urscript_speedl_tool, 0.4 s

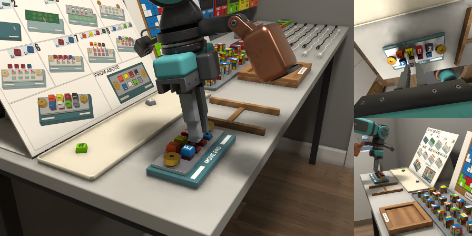R 32 231 491, 18 98 -10, 47 0 88, 15. Camera 293, 0 40 92, 100 1 0

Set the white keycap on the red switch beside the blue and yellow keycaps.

speedl(in_tool([0.002, 0.001, 0.013, 0.00, 0.00, 0.00]), a=5)
rq_move(225)
